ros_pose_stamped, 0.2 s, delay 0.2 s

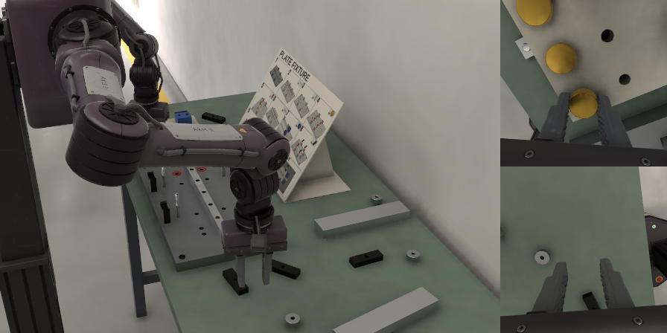R 298 -411 167, 0 0 -100, -99 17 0, 34. L 262 382 54, 0 0 -100, 87 -50 0, 28. Base. Camera -20 -1312 963, 28 82 -50, 95 -33 0
right_pose: {position: {x: 0.2976, y: -0.4111, z: 0.1670}, orientation: {x: 0.646, y: -0.764, z: -0.001, w: 0.002}}
right_gripper: {position: 0.0337}
left_pose: {position: {x: 0.2617, y: 0.3825, z: 0.0535}, orientation: {x: -0.865, y: -0.502, z: -0.002, w: 0.001}}
left_gripper: {position: 0.0283}
base: {forward: 0.0000, left: 0.0000, turn_left: 0.000}

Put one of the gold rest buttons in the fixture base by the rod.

right_pose: {position: {x: 0.2967, y: -0.4111, z: 0.1673}, orientation: {x: 0.646, y: -0.764, z: -0.001, w: 0.001}}
left_pose: {position: {x: 0.2645, y: 0.3442, z: 0.1116}, orientation: {x: -0.886, y: -0.464, z: -0.002, w: -0.001}}
left_gripper: {position: 0.0000}
base: {forward: 0.0001, left: -0.0001, turn_left: 0.000}
